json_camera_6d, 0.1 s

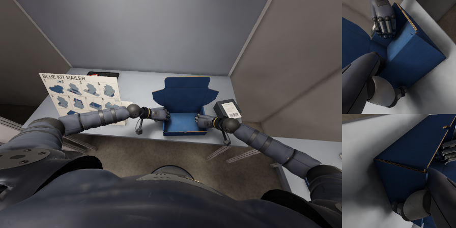R 201 36 734, 11 -26 96, -97 18 16, 4, tips 13 37 124, 20 57 124, 4 55 124, -12 60 120, -28 54 109. L -46 39 732, 20 26 95, -98 11 17, 4, tips 15 -39 123, 20 -58 123, 4 -58 124, -13 -61 120, -27 -63 109. Base. Camera 670, 0 -52 -86
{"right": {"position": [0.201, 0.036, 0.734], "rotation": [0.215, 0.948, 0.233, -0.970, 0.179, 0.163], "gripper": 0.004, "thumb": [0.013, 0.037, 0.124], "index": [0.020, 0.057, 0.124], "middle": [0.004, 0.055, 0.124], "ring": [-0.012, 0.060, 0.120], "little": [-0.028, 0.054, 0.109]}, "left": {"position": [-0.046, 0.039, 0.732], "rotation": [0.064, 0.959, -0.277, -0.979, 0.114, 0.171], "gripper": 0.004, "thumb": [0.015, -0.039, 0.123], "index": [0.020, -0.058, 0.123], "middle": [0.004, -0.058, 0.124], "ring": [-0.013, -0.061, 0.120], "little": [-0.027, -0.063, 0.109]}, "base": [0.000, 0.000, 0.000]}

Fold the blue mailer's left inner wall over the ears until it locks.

{"right": {"position": [0.203, 0.039, 0.737], "rotation": [0.222, 0.943, 0.248, -0.968, 0.183, 0.172], "gripper": 0.000, "thumb": [0.010, 0.060, 0.114], "index": [0.020, 0.042, 0.118], "middle": [0.005, 0.049, 0.121], "ring": [-0.012, 0.060, 0.121], "little": [-0.028, 0.054, 0.109]}, "left": {"position": [-0.043, 0.041, 0.732], "rotation": [0.060, 0.988, -0.145, -0.989, 0.079, 0.124], "gripper": 0.000, "thumb": [0.016, -0.048, 0.120], "index": [0.020, -0.057, 0.123], "middle": [0.005, -0.054, 0.123], "ring": [-0.013, -0.060, 0.120], "little": [-0.026, -0.060, 0.108]}, "base": [0.000, 0.000, 0.000]}
